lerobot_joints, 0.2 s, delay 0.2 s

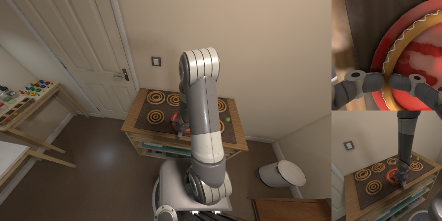R joints -15 36 -8 137 4 -4 24, 455 24 30, 19 -6 -98, 94 -29 20, 5, tips 0 -16 157, 30 95 176, 0 13 160, -30 95 176. Torso joints 860. Base. Camera 15 157 872, 61 0 -79, 0 -100 0
{"j1.pos": -14.9, "j2.pos": 36.1, "j3.pos": -8.3, "j4.pos": 137.4, "j5.pos": 3.5, "j6.pos": -4.3, "j7.pos": 24.3, "grip.pos": 4, "thumb_x.pos": 0.0, "thumb_y.pos": -15.8, "thumb_z.pos": 157.2, "index_x.pos": 30.3, "index_y.pos": 94.9, "index_z.pos": 176.1, "middle_x.pos": 0.0, "middle_y.pos": 12.9, "middle_z.pos": 160.1, "ring_x.pos": -30.3, "ring_y.pos": 95.0, "ring_z.pos": 176.5, "t1.pos": 860.3, "forward.pos": 0.0, "left.pos": 0.0, "turn_left.pos": 0.0}

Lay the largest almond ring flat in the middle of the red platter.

{"j1.pos": -15.0, "j2.pos": 36.2, "j3.pos": -8.3, "j4.pos": 137.5, "j5.pos": 3.7, "j6.pos": -4.6, "j7.pos": 24.4, "grip.pos": 8, "thumb_x.pos": 0.0, "thumb_y.pos": -19.2, "thumb_z.pos": 157.3, "index_x.pos": 30.3, "index_y.pos": 94.4, "index_z.pos": 176.3, "middle_x.pos": 0.0, "middle_y.pos": 17.0, "middle_z.pos": 160.2, "ring_x.pos": -30.3, "ring_y.pos": 95.5, "ring_z.pos": 176.6, "t1.pos": 860.3, "forward.pos": 0.1, "left.pos": 0.0, "turn_left.pos": 0.0}
